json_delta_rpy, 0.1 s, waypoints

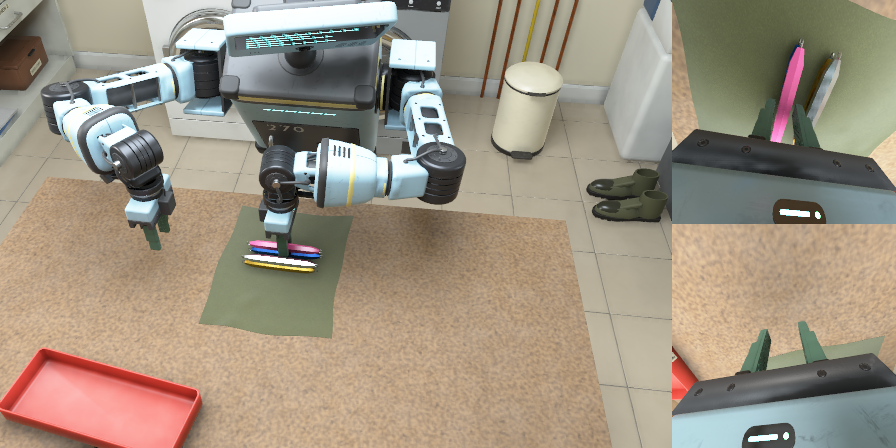R 535 -232 94, 0 0 -100, -100 3 0, 40. L 472 10 34, 0 1 -100, 100 -2 0, 26. Base. Camera 1358 225 995, -70 -8 -70, -12 99 1

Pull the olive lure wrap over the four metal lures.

{"right": {"position": {"x": 0.0, "y": 0.0, "z": 0.1}, "rotation": {"roll": -0.2, "pitch": 0.1, "yaw": -0.1}}, "left": {"position": {"x": 5.9, "y": 0.3, "z": 26.7}, "rotation": {"roll": 0.0, "pitch": 0.0, "yaw": -0.1}}, "base": {"forward": 0.2, "left": -0.4, "turn_left": 0.0}}
